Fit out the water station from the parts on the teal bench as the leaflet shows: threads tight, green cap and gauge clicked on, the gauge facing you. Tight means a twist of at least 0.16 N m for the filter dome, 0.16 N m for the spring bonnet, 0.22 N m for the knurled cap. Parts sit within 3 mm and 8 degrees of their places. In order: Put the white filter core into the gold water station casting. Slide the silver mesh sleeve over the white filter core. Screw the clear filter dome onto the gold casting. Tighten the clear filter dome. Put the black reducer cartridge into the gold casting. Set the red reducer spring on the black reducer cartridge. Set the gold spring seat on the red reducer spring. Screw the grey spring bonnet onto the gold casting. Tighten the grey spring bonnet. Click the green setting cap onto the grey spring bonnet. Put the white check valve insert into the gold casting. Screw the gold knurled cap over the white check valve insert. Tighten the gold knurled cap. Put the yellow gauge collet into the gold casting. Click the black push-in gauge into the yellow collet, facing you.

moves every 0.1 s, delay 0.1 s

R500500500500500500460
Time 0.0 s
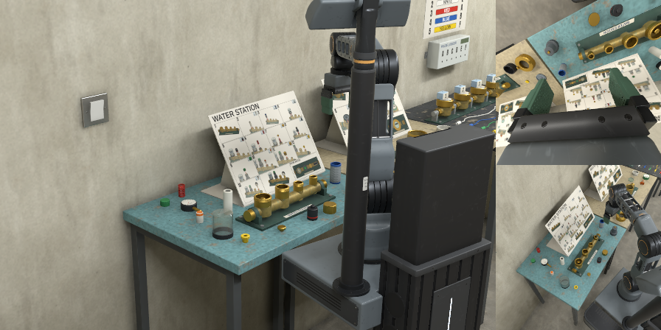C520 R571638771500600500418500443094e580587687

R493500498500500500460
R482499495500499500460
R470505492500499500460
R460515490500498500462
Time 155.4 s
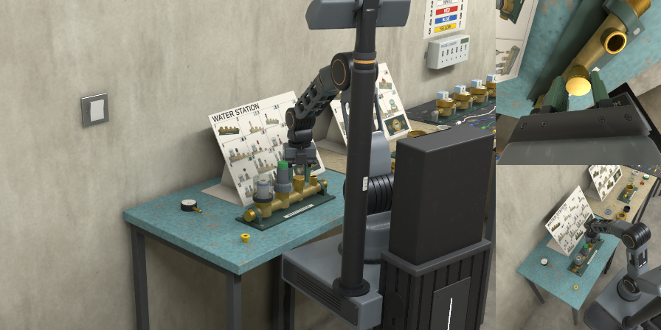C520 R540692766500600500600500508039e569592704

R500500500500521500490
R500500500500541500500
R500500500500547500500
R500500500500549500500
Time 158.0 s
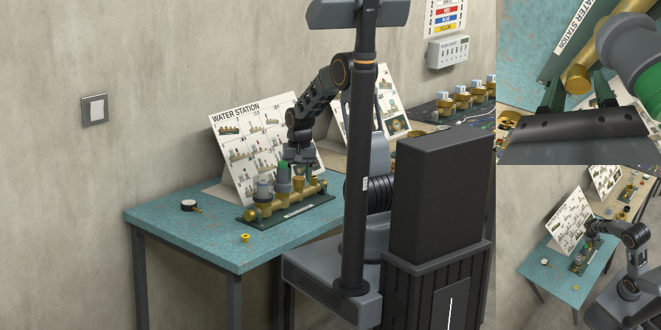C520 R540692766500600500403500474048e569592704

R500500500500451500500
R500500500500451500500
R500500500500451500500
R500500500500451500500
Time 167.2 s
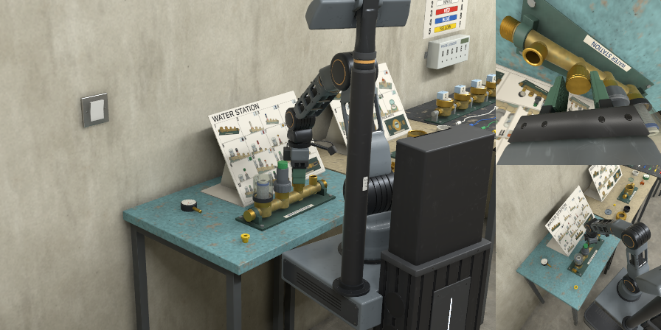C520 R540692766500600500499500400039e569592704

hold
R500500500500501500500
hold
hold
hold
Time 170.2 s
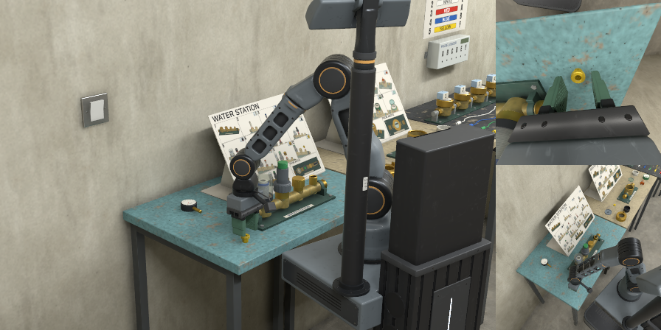C520 R500704700500600500438500422042e555592685

hold
R500507501
R501513501500500500477
R501512500
R500507500
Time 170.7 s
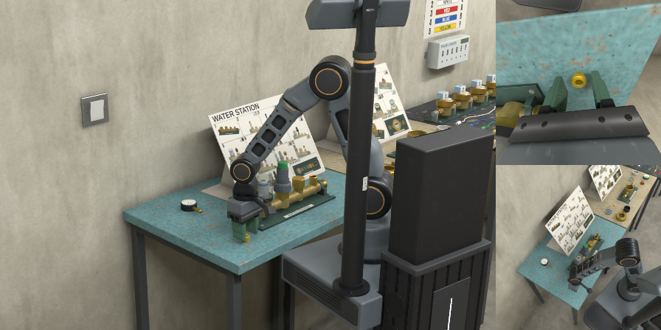C520 R501708701500600500438500422039e553593686

R500503500
hold
hold
hold
R500500500500500500492
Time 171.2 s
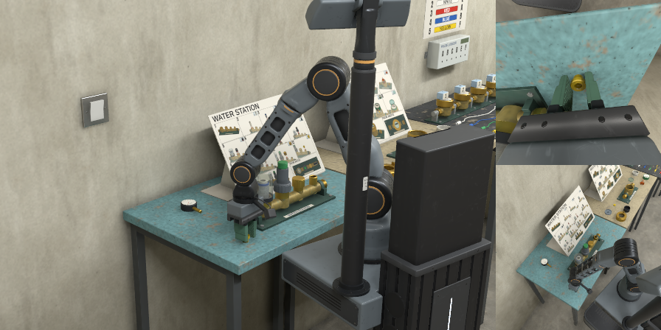C520 R501709701500600500438500422024e552593687

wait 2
R503485502
R509470506
R523468514500501500500
R535473522
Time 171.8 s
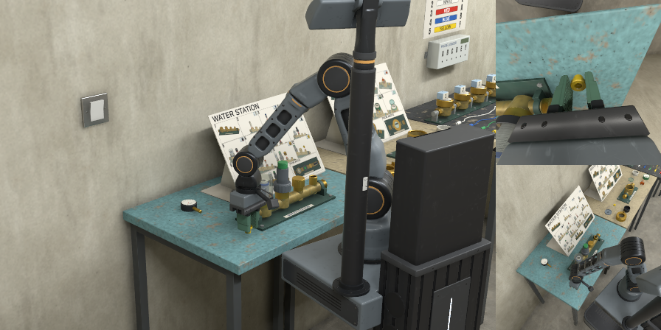C520 R504701703499600500438500422024e558591685

R541480527500502499500
R544485529
R544489531501501499500
R544491533501501499500
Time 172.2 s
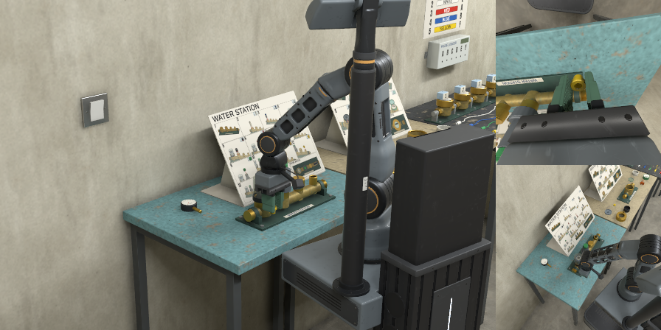C520 R522692714500600500436499423024e575587682

R541492536500502499500
R537492540
R532491544501501499500
R528491546501502499500
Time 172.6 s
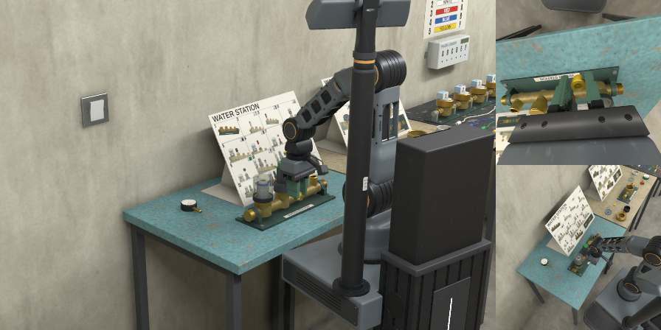C520 R539688731500600499434499425024e581587678

R523491550
R518492553501501500500
R514493554501502500500
R512494555
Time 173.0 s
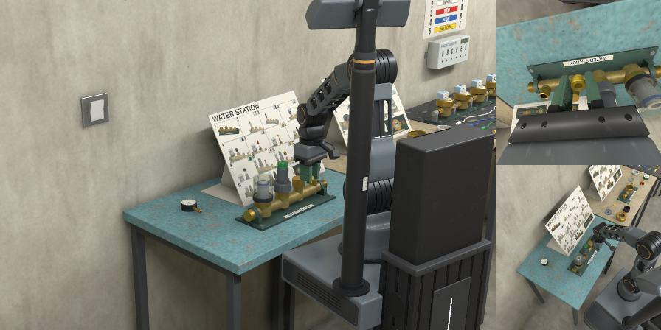C520 R548684752499600500432499427024e578587686

R510497555500501499500
R509502551500501499500
R506509538501501500500
R504512523501501500500
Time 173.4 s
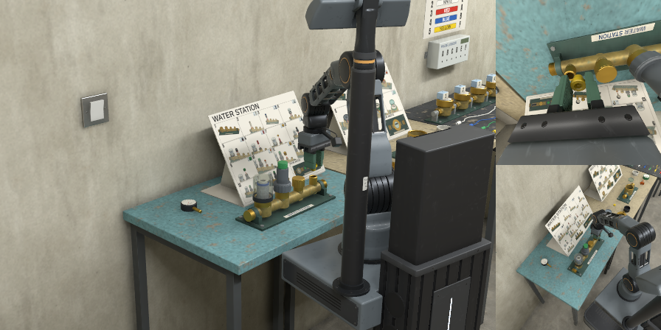C520 R553684774500600499431500428024e574591702

R502511511
R500509504
hold
hold
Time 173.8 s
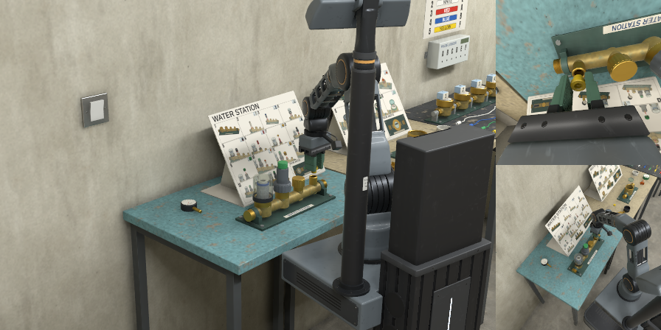C520 R553688779500600500430500428024e573594709

hold
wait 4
R500504501
R500508501
R500510500
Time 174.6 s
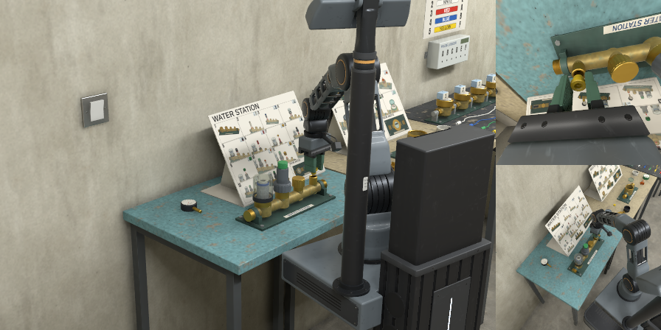C520 R553689779500600500430500428024e572594710

R500510500
R500509500
R500509500
R500504500
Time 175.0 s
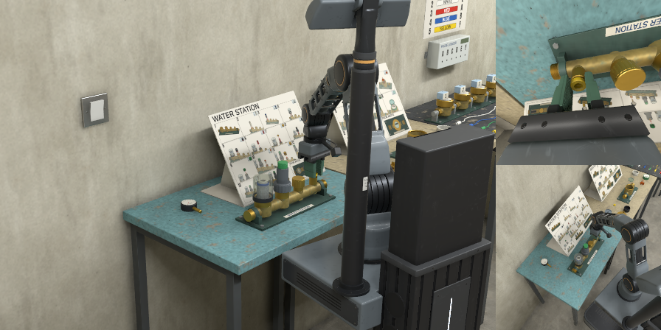C520 R553694779500600500430500428024e572595712

R500502500
hold
hold
hold
R500500500
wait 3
R500500500500500500512
hold
hold
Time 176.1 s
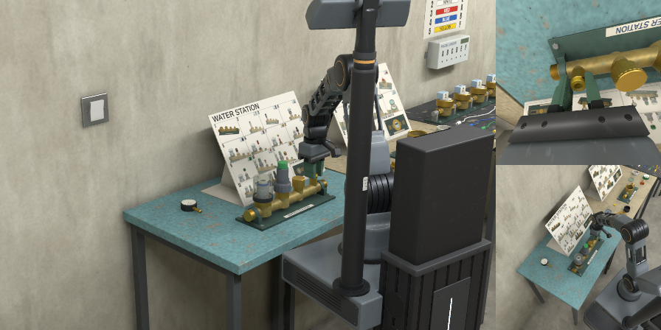C520 R553694779500600500430500428024e572595712

hold
hold
hold
R498498501500499500500
R495492502501497501500
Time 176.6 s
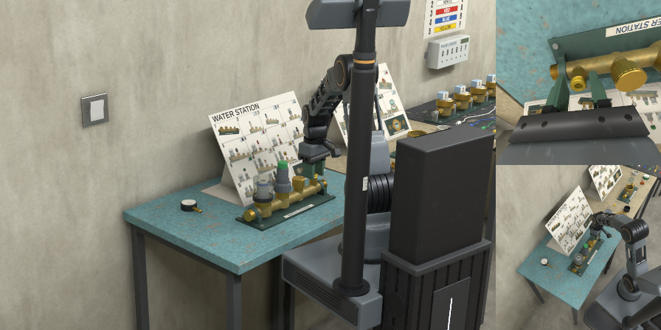C520 R553694779500600500430500428036e572595712

R490488502501495502531
R484487502501491502500
R477489501500487502500
R470489500499484503500
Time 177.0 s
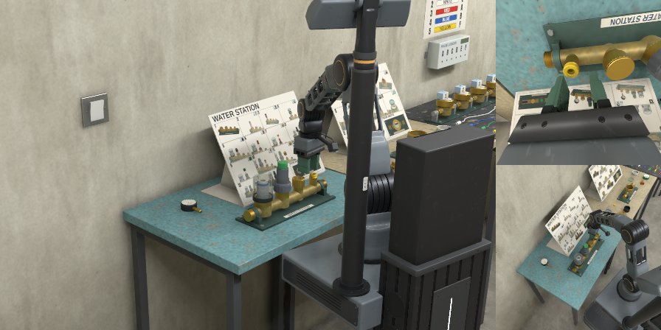C520 R547689780498600501439499421036e571594710

R464488499499481504500
R457486497500478504500
R452484493500475505500
R450484490499474505500
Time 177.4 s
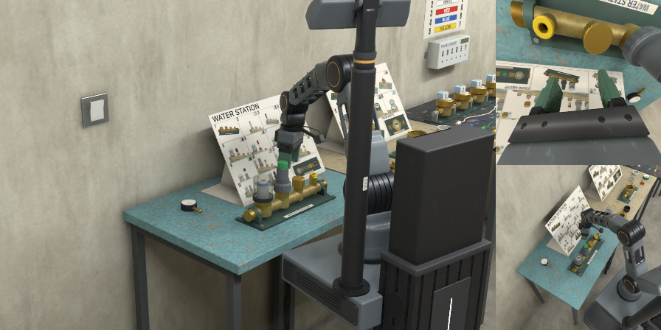C520 R530683779492600499466496406065e567595711

R451485488499474505500
R452486485499474506500
R453485482499474507500
R453485479499474507500
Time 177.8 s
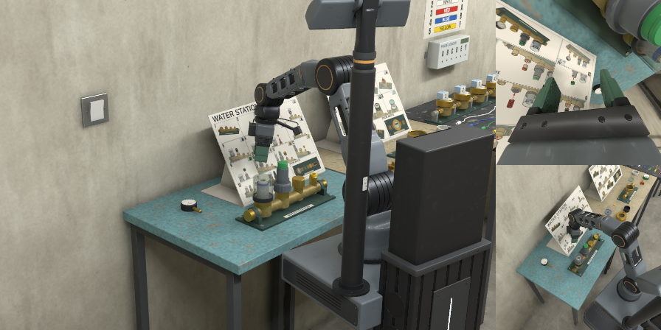C520 R508676773486599493506494400067e561597710

R454486478499474507500
R455486477499474507500
R455488475500474508500
R455491474501474508500
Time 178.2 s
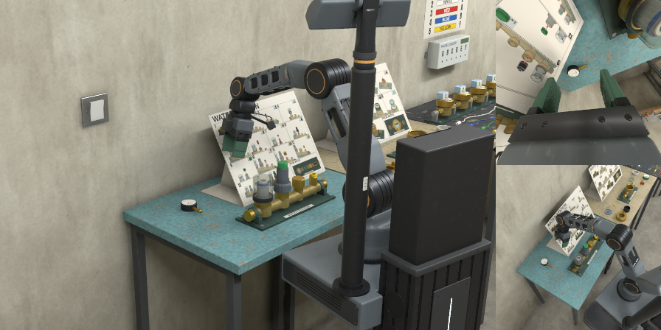C520 R488670763480597485546495411067e554599710

R456493472501474508500
R456496471501474508500
R457501471501473508500
R459509473502471507500
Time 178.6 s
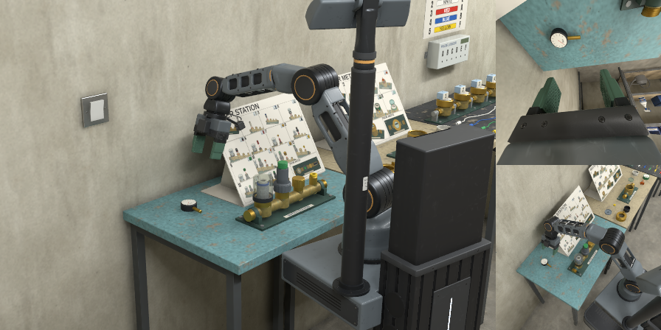C520 R468667750477595477577504437067e545602709

R465519481504470505500
R475531496506468502500
R487539511508467499500
R495545520509468497500
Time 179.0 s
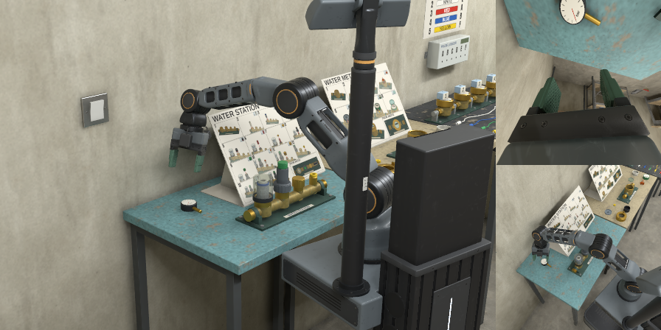C520 R455678745484595474598511481067e533612711

R501544524509471496500
R504542524508473495500
R505535520506477496500
R504524513504484497500
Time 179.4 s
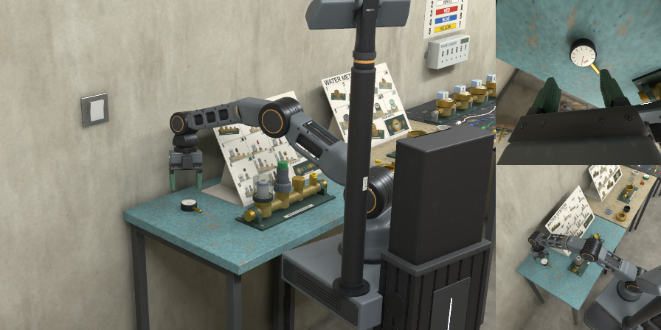C520 R455698755502599483596503529067e523630717

R503514508503490498500
R502509504501495499500
R501506502500498499500
hold
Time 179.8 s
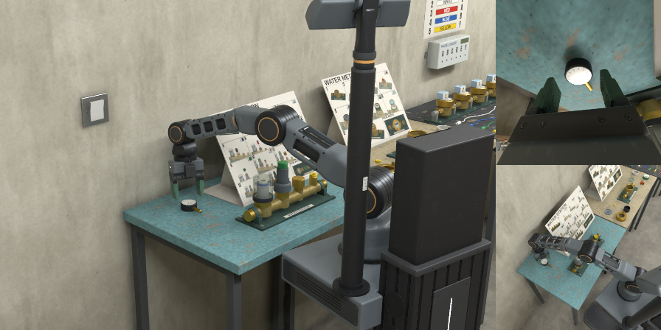C520 R456703758506599486592500539067e522633718

hold
hold
hold
hold
R501510499
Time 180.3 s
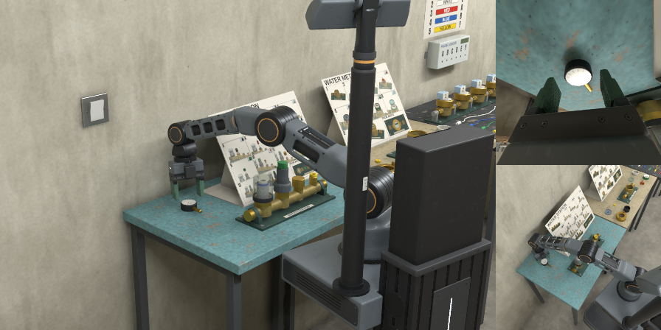C520 R456703758506599486592500539067e521634719

R501520498500501500460
R501520498500501500460
R501512498501500500460
R501505499
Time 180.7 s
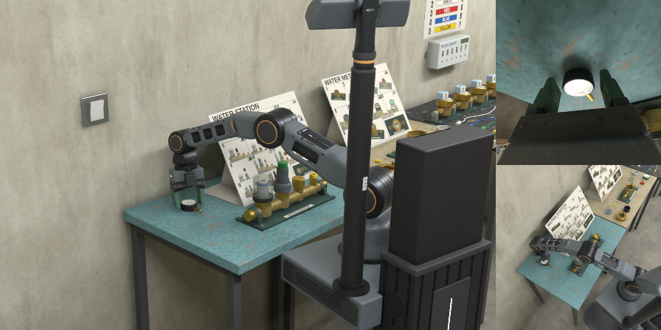C520 R457710757506599486593500538067e521635719

hold
R500500500500500500460
R500500500499500500460
R500500500499500500490
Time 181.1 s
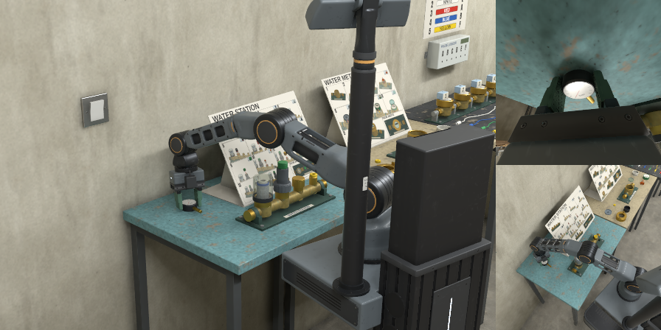C520 R457711757506599486592500538049e521635719

R500500500500500500490
R500500500500500500490
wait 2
R501485500501500502500
R501468500502500503500
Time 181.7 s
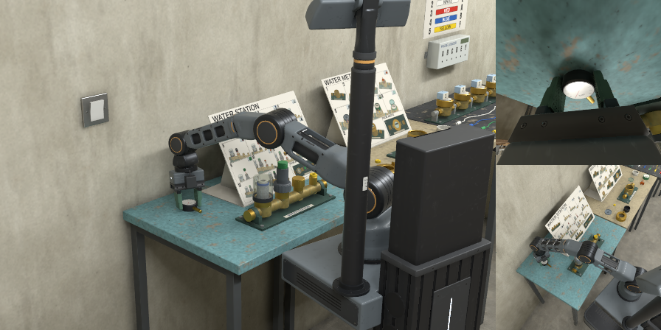C520 R457710757506599486592500538049e521635719

R502455499504500505500
R503449499504500506500
R504445499505500506500
R505446500506500507500
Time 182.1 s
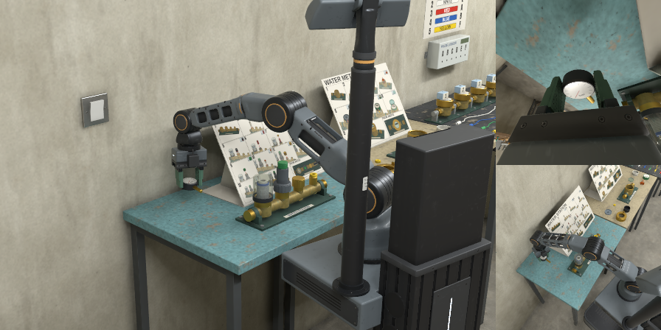C520 R458690757497600492592505538049e526623715

R505447500507500508500
R508448501508500508500
R512452503510500508500
R517459505512501508500
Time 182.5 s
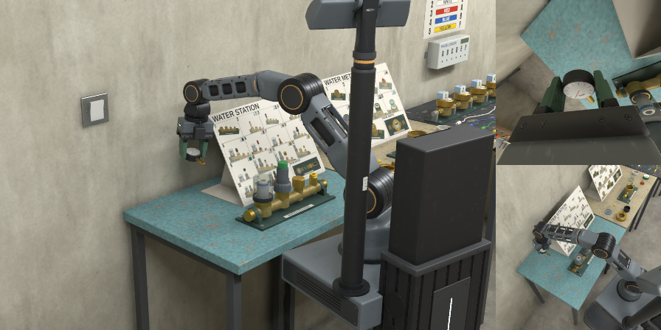C520 R461667757485599504591512539049e536608709

R526477508515500508500
R535496511518499507500
R544505514521498507500
R548506515523497508500
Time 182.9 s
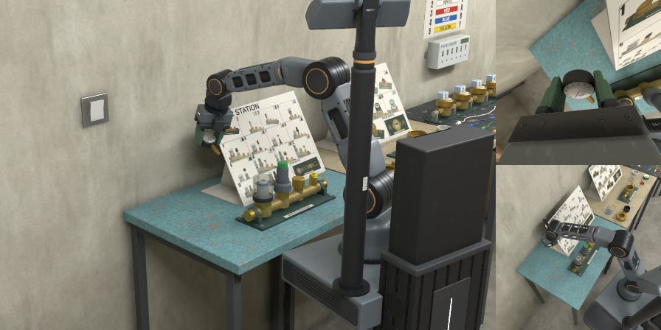C520 R474659761474592528589513543049e552596700

R550506514523496510500
R550506513521495510500
R550506513520495510500
R549506513519495511500
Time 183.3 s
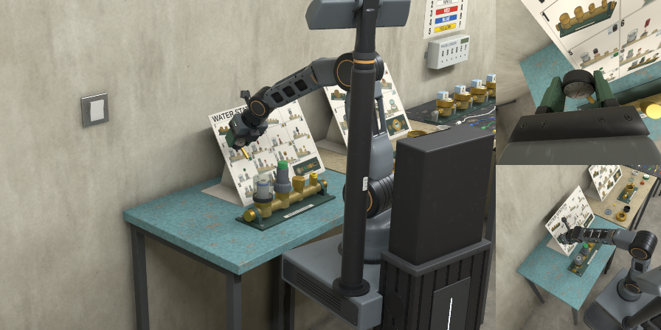C520 R496662767458573554584510553049e570588689

R549506513517495511500
R551506513515495511500
R551504513513496512500
R550505512511497513500
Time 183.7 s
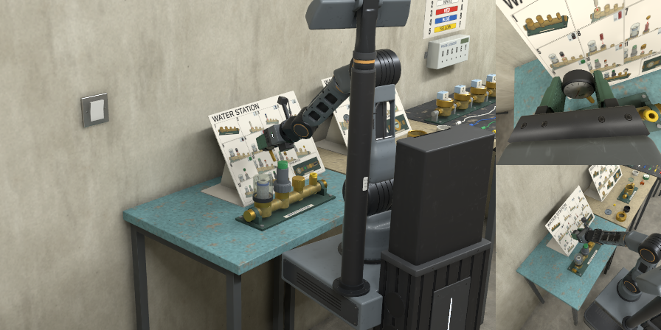C520 R518665773442549565578510562049e579587682

R549505512510498514500
R549505512508498515500
R548506512506497516500
R544508510505497516500
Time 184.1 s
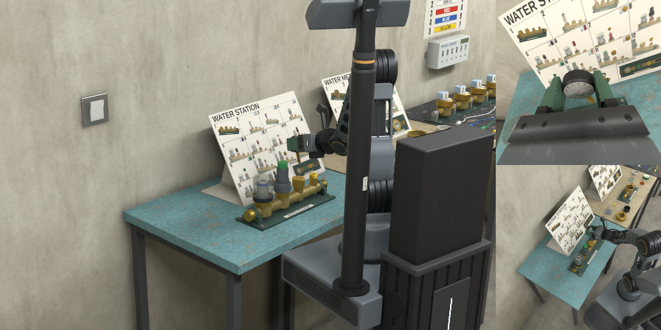C520 R540667777431527567572518567049e580588688

R530510508502498513500
R516512505499499508500
R506511502498500503500
R502508501498500501500
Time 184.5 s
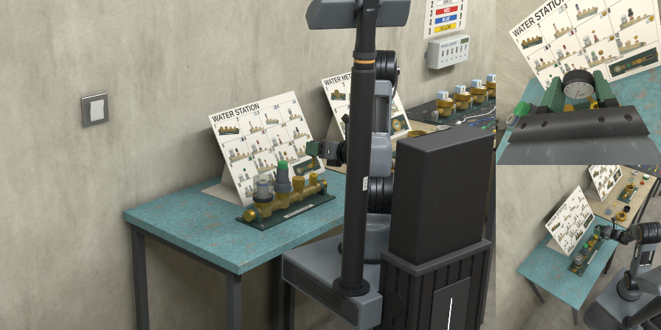C520 R552672780426514566567529569049e584591705

hold
hold
R499500500
hold
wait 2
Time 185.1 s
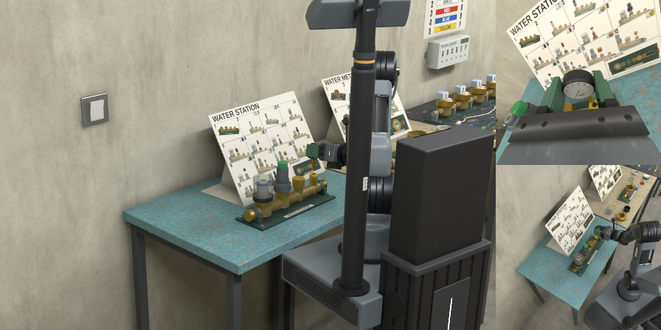C520 R552673780426514565566530569049e584592706

hold
R501503499
R501507498
R501510499
R500511500
R500515500
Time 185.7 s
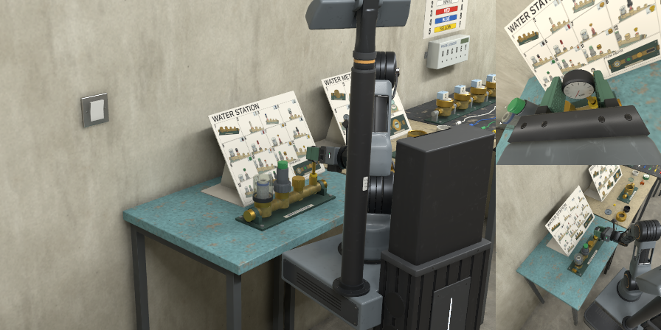C520 R552676779426514565566530569049e585593709

R500518500
R500515500
R500510500
R500505500
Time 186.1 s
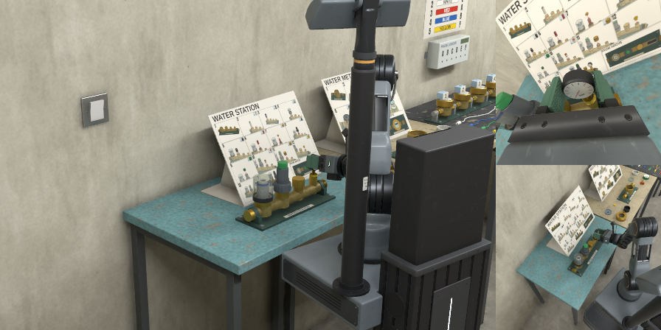C520 R552683779426514566566530569049e585596716

hold
hold
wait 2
R500505500
R500508500
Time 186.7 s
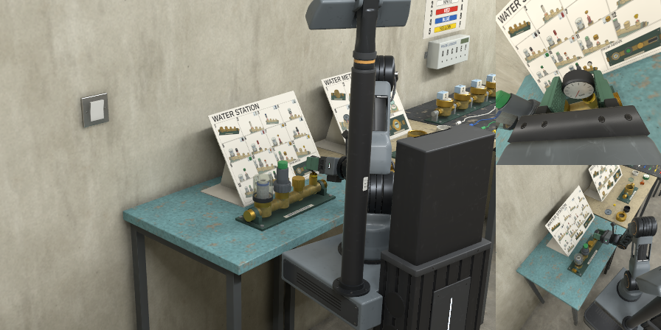C520 R552683779426513565566530569049e586597717

R500510500
R500511501
R500511500
hold
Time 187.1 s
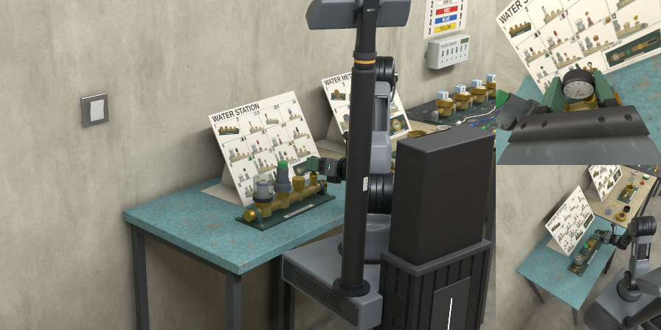C520 R552684779426511566566529569048e586598719

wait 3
R500508500
R500504500
R500501500
R500499500
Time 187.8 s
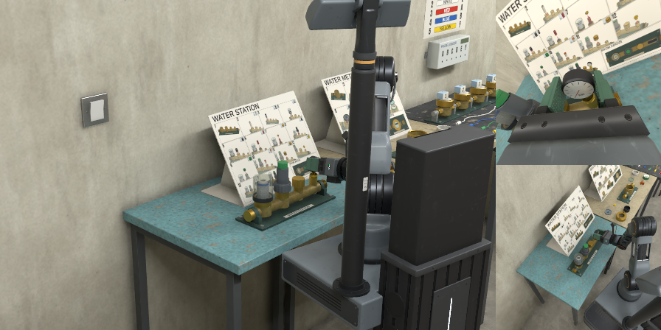C520 R552684779426513566566529569048e586598718

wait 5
R500500500500500500500
hold
hold
hold
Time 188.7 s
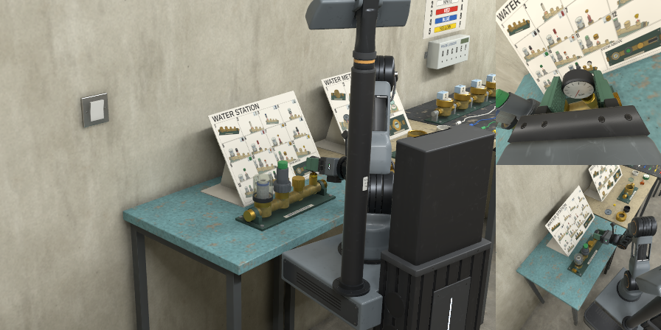C520 R552684779426514565566529569048e586597717

hold
hold
hold
hold
R500500500500500500518
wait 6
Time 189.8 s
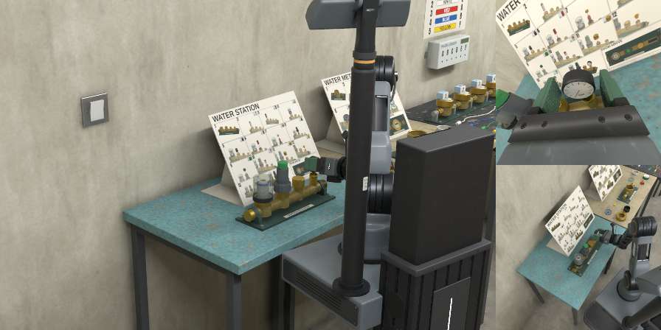C520 R552684779426514565566529569066e586597717

hold
R500497501
R501485505499501500500
R503472506
R507462500
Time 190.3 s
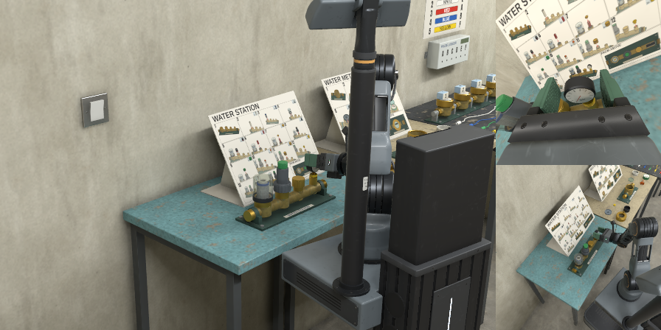C520 R552679781426514566567529569066e585596715

R510457493
R512454486
R512456482
R511460483
